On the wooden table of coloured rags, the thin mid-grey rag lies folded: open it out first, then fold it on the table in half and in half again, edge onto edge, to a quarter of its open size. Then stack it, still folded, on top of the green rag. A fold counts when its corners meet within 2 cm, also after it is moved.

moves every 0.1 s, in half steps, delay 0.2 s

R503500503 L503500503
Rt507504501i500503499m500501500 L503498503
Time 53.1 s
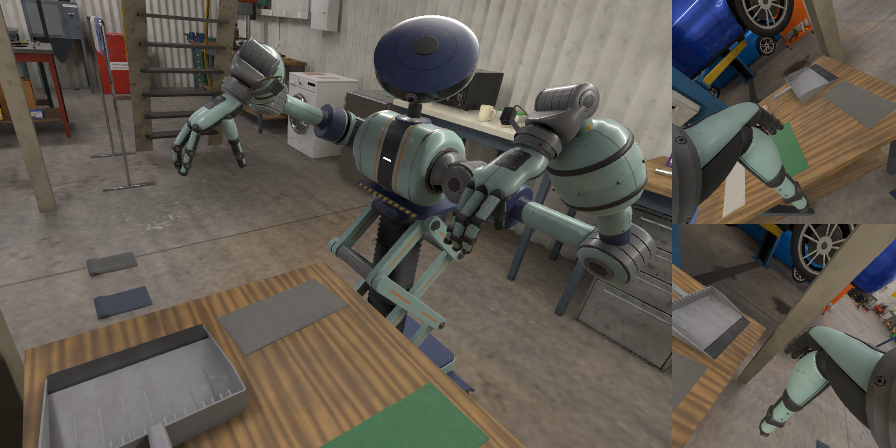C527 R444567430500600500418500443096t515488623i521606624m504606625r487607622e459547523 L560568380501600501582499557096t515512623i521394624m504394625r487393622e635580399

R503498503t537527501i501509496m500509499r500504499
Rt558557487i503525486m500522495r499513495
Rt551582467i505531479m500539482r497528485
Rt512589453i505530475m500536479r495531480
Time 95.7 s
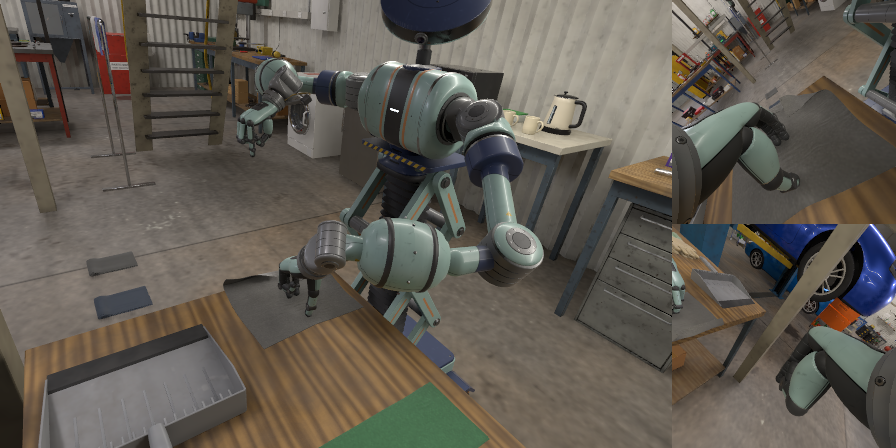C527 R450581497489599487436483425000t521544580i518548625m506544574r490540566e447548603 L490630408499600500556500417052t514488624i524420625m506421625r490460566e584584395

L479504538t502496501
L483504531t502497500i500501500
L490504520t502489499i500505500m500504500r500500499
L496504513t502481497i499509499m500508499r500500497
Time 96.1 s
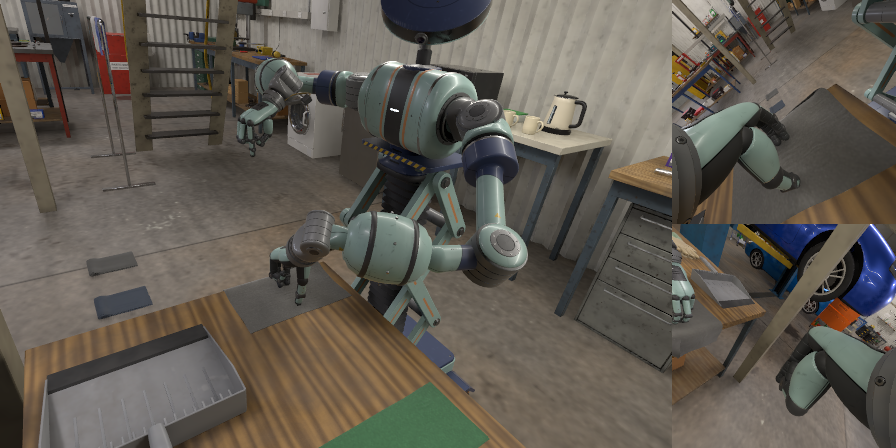C527 R450581497489598487436483425000t521544580i518548625m506544574r490540566e447548603 L485630416499600500556500417053t514488625i524420626m506421625r490460566e579586397

Lt502477496i499511498m500511498
L503504503t501486497r500500497
Lt500496500i500506500m500505500r500500497
L501502501500500500500
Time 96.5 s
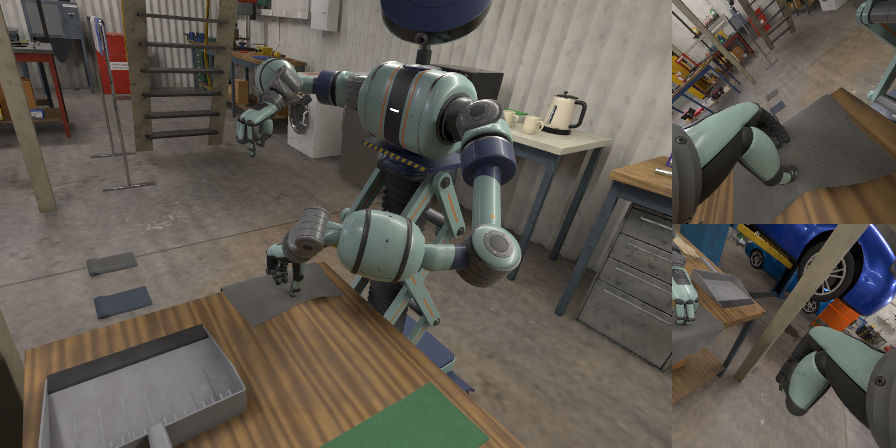C527 R450581497489599487436483425000t521544580i518548625m506544574r490540566e447548603 L483630419499600500556501417030t516473623i523427625m506428624r490460564e577586397

Lt499504501r500500497
L504502501t499502501i500502500m500502501r500499497
Lt499502501
L509504490t499502501m500501501r500499499
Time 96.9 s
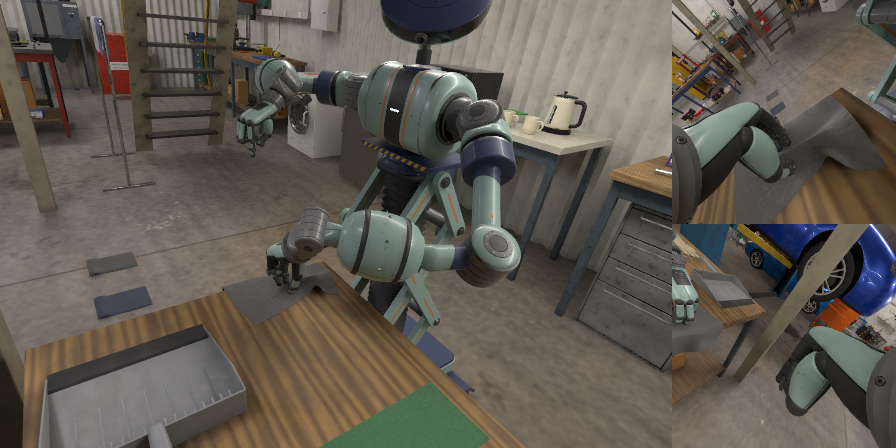C527 R450581497489598487436483425000t521544580i518548625m506544574r490540566e447548603 L483630419499600500556501417021t516469623i523433625m506433624r490459561e577586397

L517504478r500500501
L524504468t500503501r500500502
L528504460t500503501r500501503
L531506458r500501503
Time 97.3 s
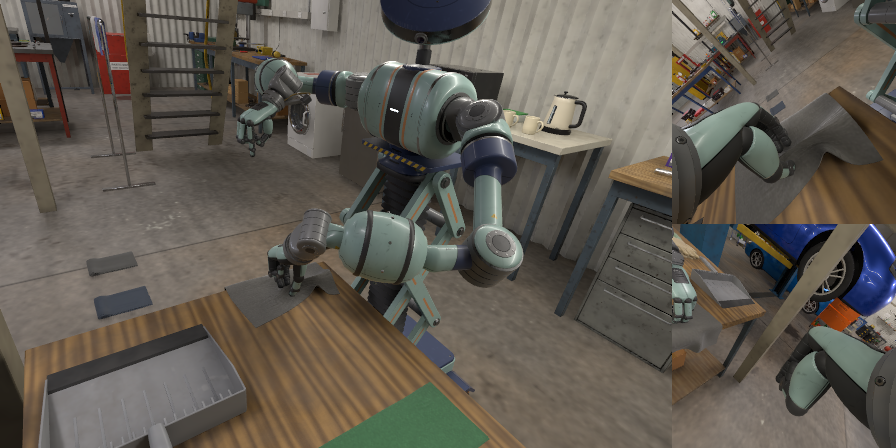C527 R450581497489598487436483425000t521544580i518548625m506544574r490540566e447548603 L484630417499600500556501417021t515469623i523433625m506434625r490458559e578586397

L532506459r500501503
L532506459t500504501
L529506459
L527506462r500500501
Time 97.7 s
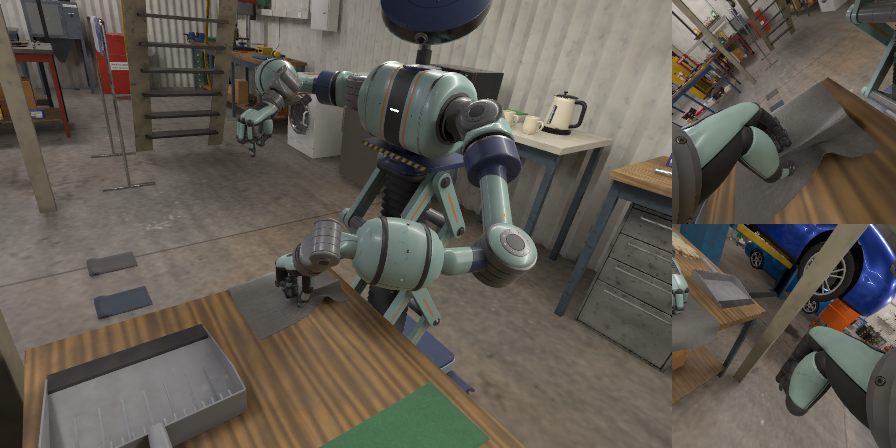C527 R450581497489598487436483425000t521544580i518548625m506544574r490540566e447548603 L490630408499600500556501417020t515469623i523434625m506434625r490460562e583584395

L524506471
L517506481r500500501
hold
hold
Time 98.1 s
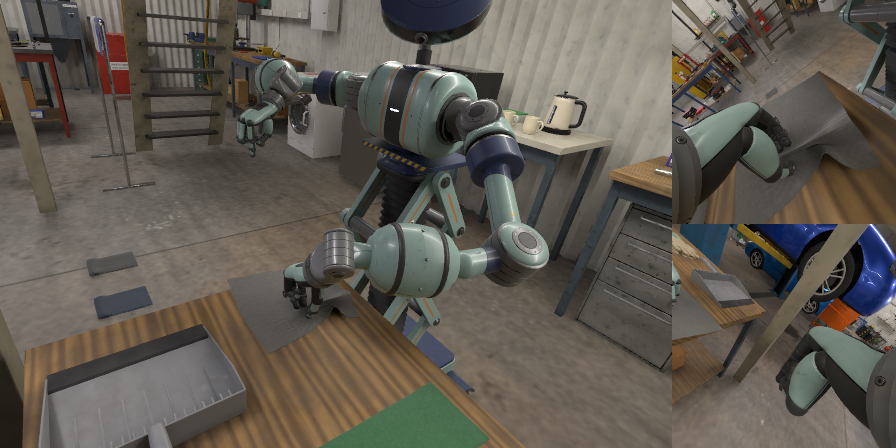C527 R450581497489598487436483425000t521544580i518548625m506544574r490540566e447548603 L495630400499600500556501417020t515469623i523434625m506434625r490460564e587583395

Li501500501
Lt500506501i501498501m500498500r500500501
Lt500513501i501491501m500491501
Lt500518501i500484500m500484500r500500502
Lt500517501i500484500m500485500
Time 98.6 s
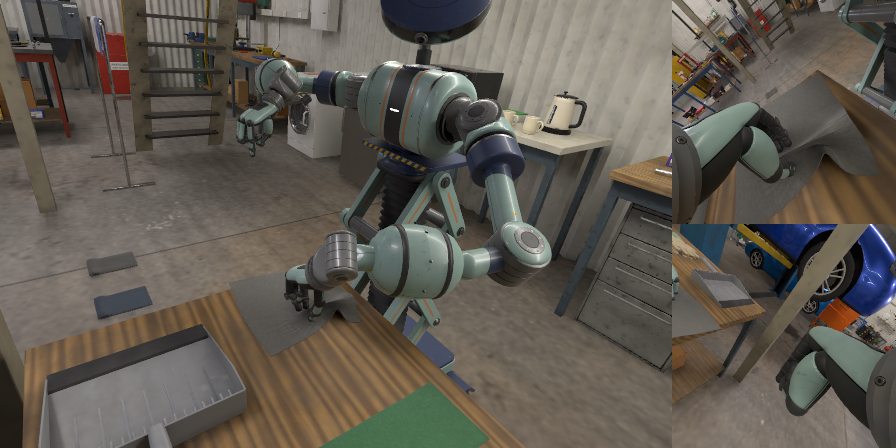C527 R450581497489598487436483425000t521544580i518548625m506544574r490540566e447548603 L495630399499600500556501417023t515471624i524434625m506433625r490460565e588583394

Lt500515500i500486499m500488499
Lt501512500i500492500m500495500
Lt501510500i500498500m500499500
Lt501508500i500502501
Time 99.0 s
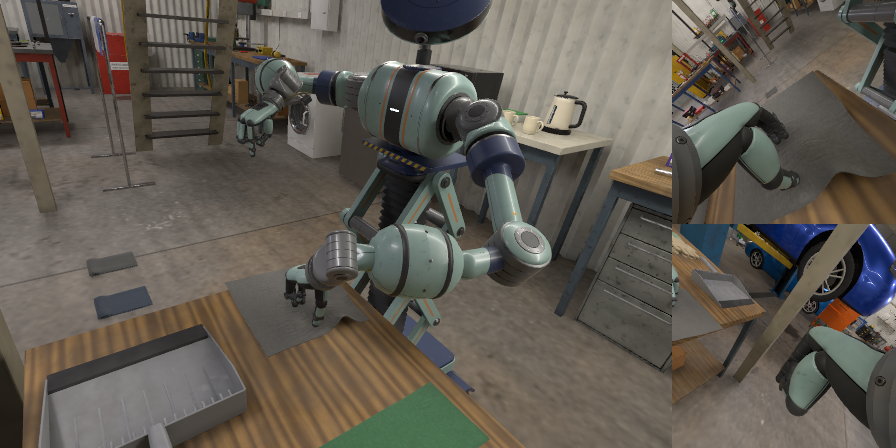C527 R450581498489598487436483425000t521544580i518548625m506544574r490540566e447548603 L495630399499600500556500417056t514487624i524416625m506417625r490460566e588583394

L504504501
Li500502500
L503502500
Lt501492500i500503500m500504500r500500499
Lt501482499i499506500m500507499r500500497
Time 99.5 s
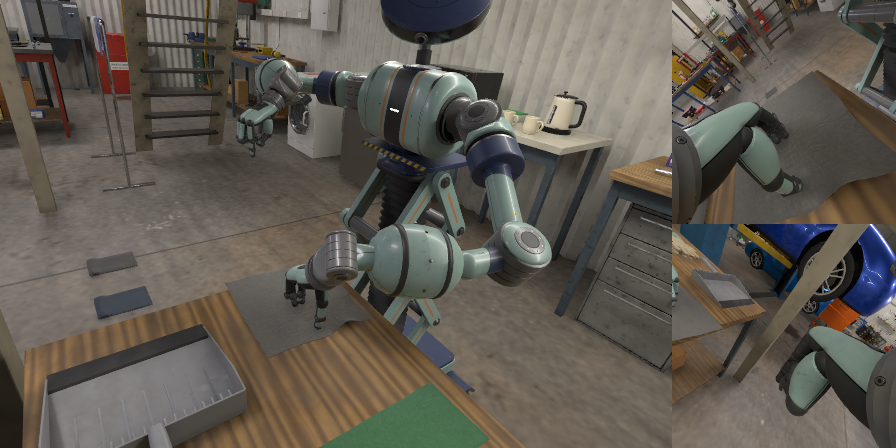C527 R450581497489599487436483425000t521544580i518548625m506544574r490540566e447548603 L495630399499600500556501417062t515494624i524417625m506417625r490460566e588583394

Lt501476498i499509499m500510498
Lt501482498i499508499m500508499r500500497
L504500501t500492499i500506499m500506500r500500497
Lt500499500i500505500
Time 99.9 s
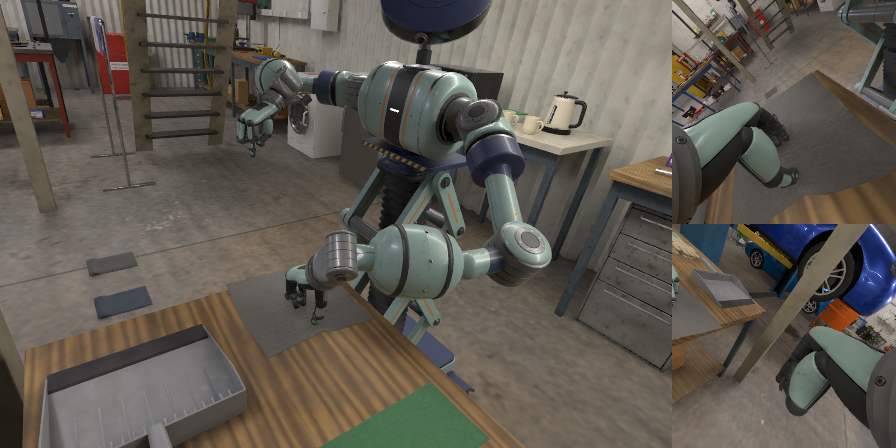C527 R450581497489599487436483425000t521544580i518548625m506544574r490540566e447548603 L495630399499600500556501417038t516477623i523423625m506425624r490460564e588583394

Lt499503501r500500497
Lr500499497
L501500501m500501501r500499498
Lt500502501r500499500
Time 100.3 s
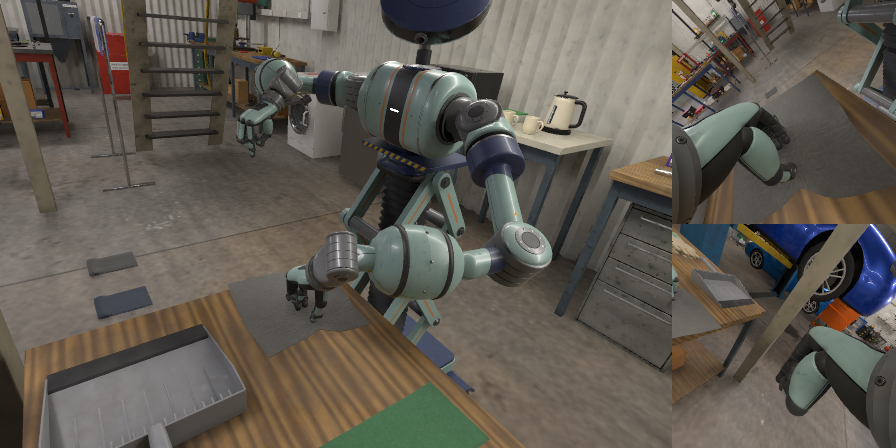C527 R450581497489599487436483425000t521544580i518548625m506544574r490540566e447548603 L496630399499600500556501417031t516474623i523428625m506429624r490460560e588583394

Lr500500502
Li501500500r500500503
L503500503500498500500t500505501i501497501m500497501
L502500504500496500500t499512501i501491501m500490501r500501504
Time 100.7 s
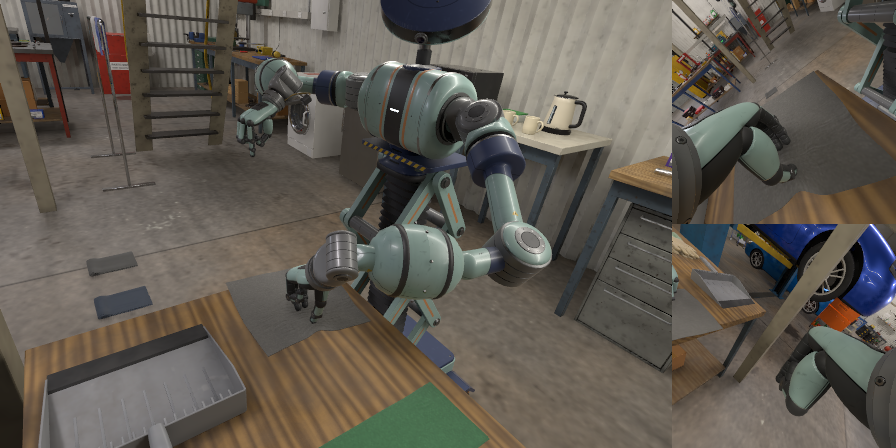C527 R450581497489599487436483425000t521544580i518548625m506544574r490540566e447548603 L496630399499600500556501417030t516475624i523429625m506430625r490459560e588583394

L500500503500492500500t500517500i500485500m500484500r500501504
L501502501500492500500t500516500i500487500m500485500r500501504
L503502503500492500500t500513500m500488499
L502500504500492500500t500510499m500491499
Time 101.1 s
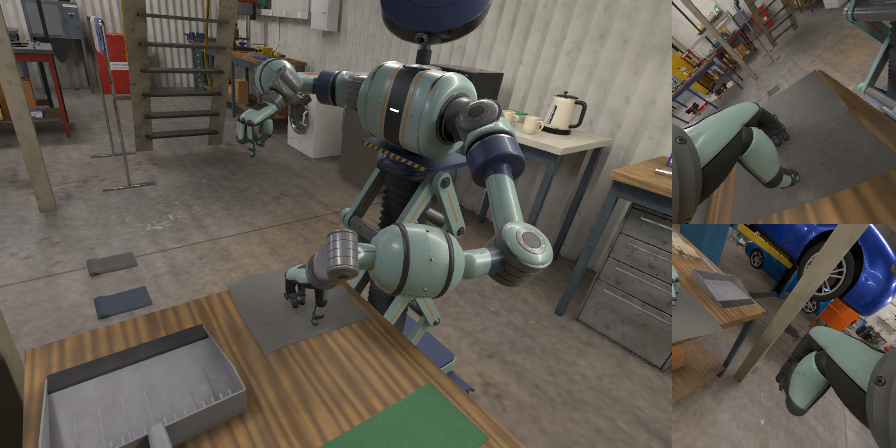C527 R450581497489599487436483425000t521544580i518548625m506544574r490540566e447548603 L495630399499600500559500420052t515486624i524418626m506419626r490460565e588583394

L503500503500494500500t500508499
Lm500498500
Lt501501501
L501500501t501487501i499505500m500506501r500500499
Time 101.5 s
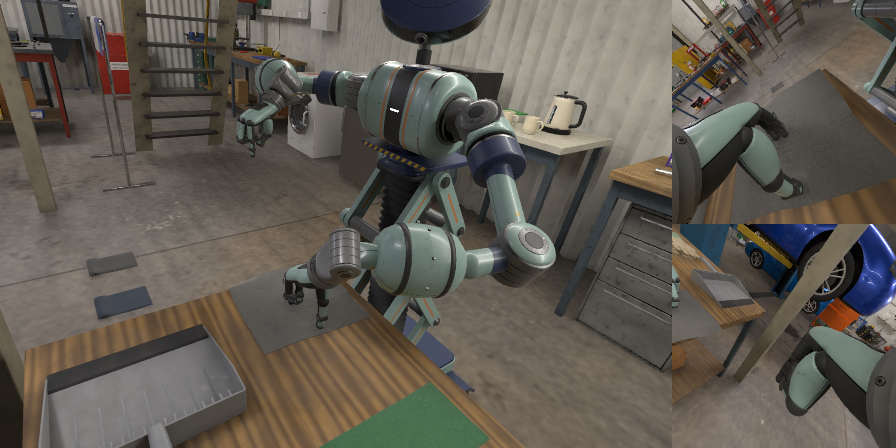C527 R450581497489599487436483425000t521544580i518548625m506544574r490540566e447548603 L495630400500600500563500422072t515498624i524413626m506409625r490460566e589583394

Lt500498501i500500499m500501501r500499500
Lt500498500i500501500m500501500
Lt500487499i500507500m500508499r500500499
Lt501475497i499514499m500513498r500500497
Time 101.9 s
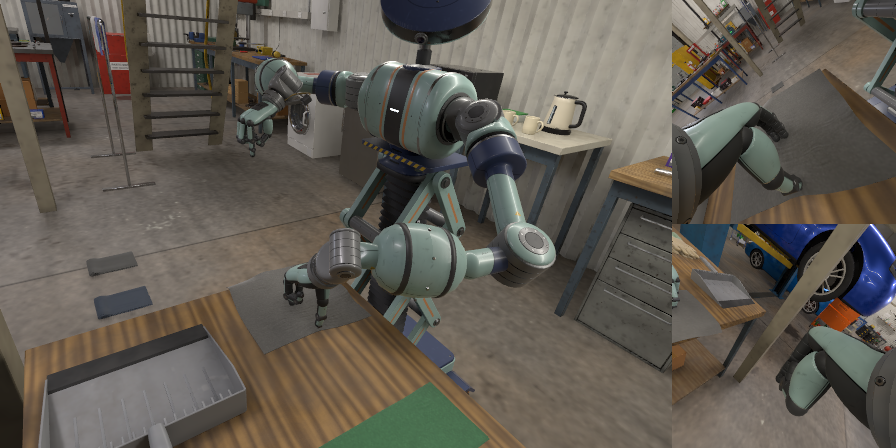C527 R450581497489599487436483425000t521544580i518548625m506544574r490540566e447548603 L495630400500600500563500422065t515493625i523415625m506412625r490460566e589583394

Lt501479498i499511499m500511499
Li500510499m500509499r500500497
Lt500495500i500507500m500507500r500500497
Lt500498500
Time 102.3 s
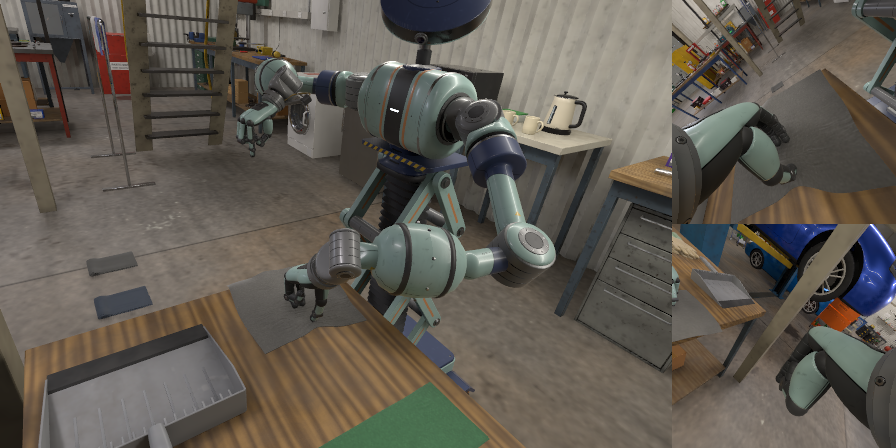C527 R450581497489599487436483425000t521544580i518548625m506544574r490540566e447548603 L495630400500600500563500422034t516474623i523425625m506423624r490459563e589583394

L503498503t500498500i500505500m500504500r500500498
L502482504t500502500i501500500m500499501r500500499
L500462508t499510501i501492501m500493501r500500503
L498450517t499516501i500486501m500489501r500500506
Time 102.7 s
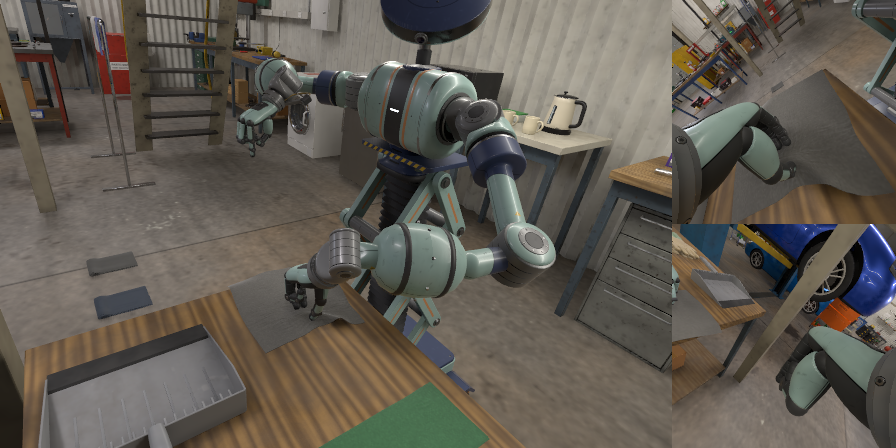C527 R450581497489599487436483425000t521544580i518548625m506544574r490540566e447548603 L495630400500600500563500422026t516472623i523432625m506429624r490459560e589583394

L498450526t500514501m500490501
L498468520i500493500r500500503
L500488508t500504500m500498500
hold
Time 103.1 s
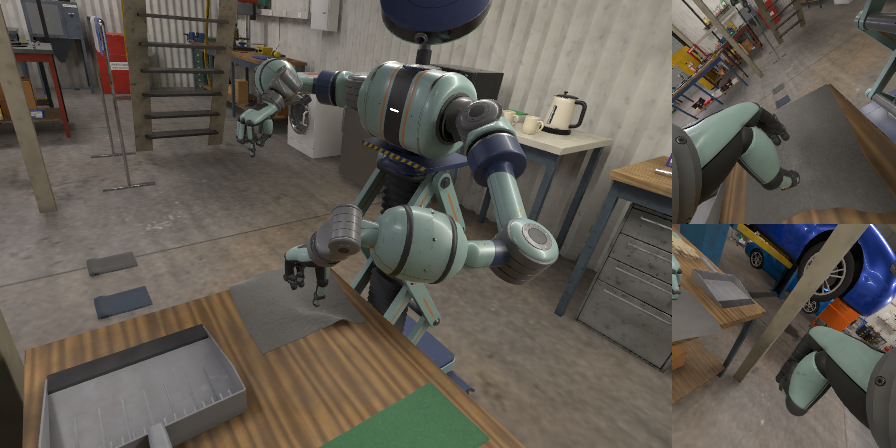C527 R450581497489599487436483425000t521544580i518548625m506544574r490540566e447548603 L494620404500600500563500422052t515486624i523419626m506419625r490459566e589580393

hold
L530500497496500496500t500497500i500501500m500501500
L559502492488502492500t500493500i500505500m500505500
L580502489484502488500t500490500i500508500m500508500
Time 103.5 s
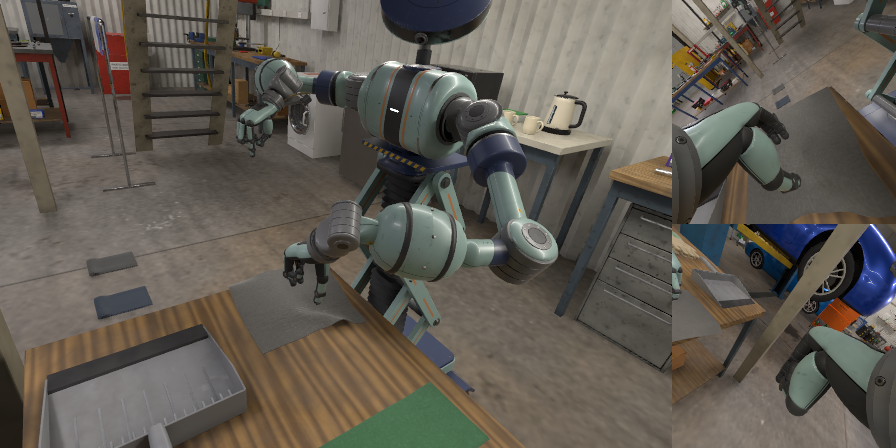C527 R449581497489599487436483425000t521544580i518548625m506544574r490540566e447548603 L495620404500600500563500422056t515489624i524418626m506418625r490460566e589580393

L590504487482502484500t500489500i500511500m500511500
L586510486482502484500t500490500i500511500m500511500
L570520488484502488500t500496499i500503499m500502499
L544530494491502492500t501481495i499510497m500509497r500500498
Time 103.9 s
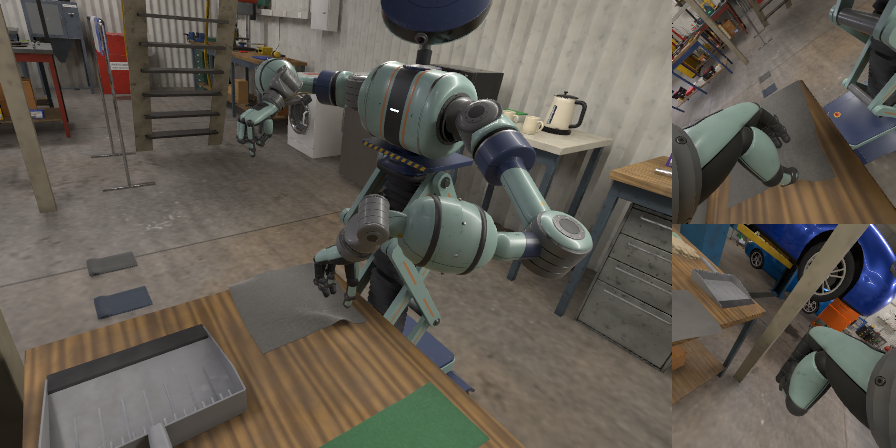C527 R450581497489599487436483425000t521544580i518548625m506544574r490540566e447548603 L512620400510599487561484422036t515478624i524427626m506427625r490460566e601575392

L521534498t500501500i500503500m500502500r500501500
L507522501t500501501i500502501m500503501r500500501
Lt501493499i500503500m500504500r500500499
L501500501t500503501i500499500m500500501r500500501
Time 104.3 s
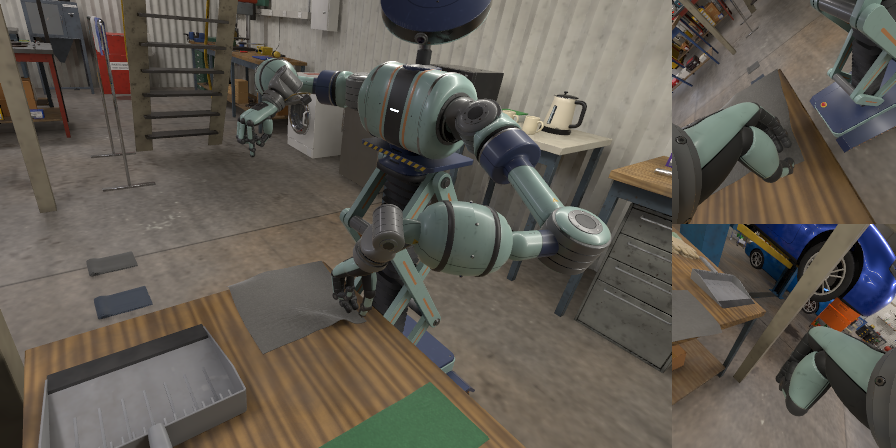C527 R450581497489599487436483425000t521544580i518548625m506544574r490540566e447548603 L521627399515597481559476423019t515468623i523435625m506434624r490460565e608572392

Lt500502501
Lr500500501
L501502501m500499500
L501506501
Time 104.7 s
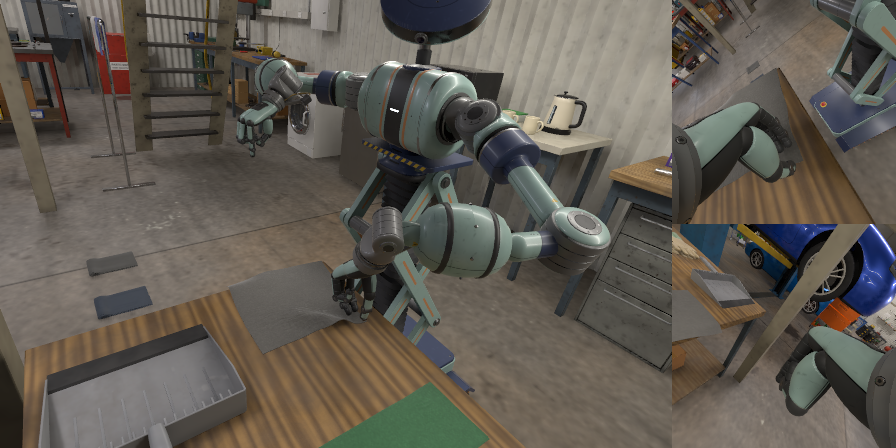C527 R450581497489599487436483425000t521544580i518548625m506544574r490540566e447548603 L521627399515597481559476423022t515471624i524434625m506434625r490460566e608573392

L504508501
L504508501
L503498503
Li500499501
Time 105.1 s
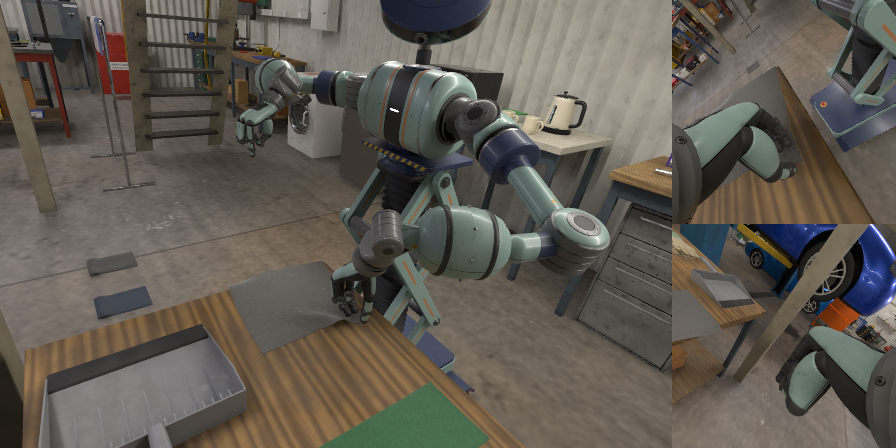C527 R450581497489599487436483425000t521544580i518548625m506544574r490540566e447548603 L520629399514597482559477423023t515472625i524434625m506434625r490460566e608573392

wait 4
L503500500
Li501499500
L503502500
L507502504i501498500
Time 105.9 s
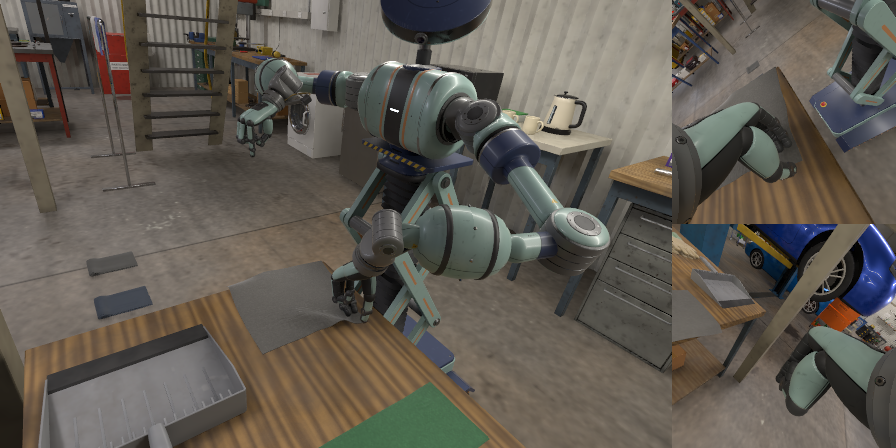C527 R450581497489599487436483425000t521544580i518548625m506544574r490540566e447548603 L520628399515597482559477423023t515472625i524434625m506434625r490460566e608573392

L515502511
L519502517
L522504520i500497501
L521504519
L519504517
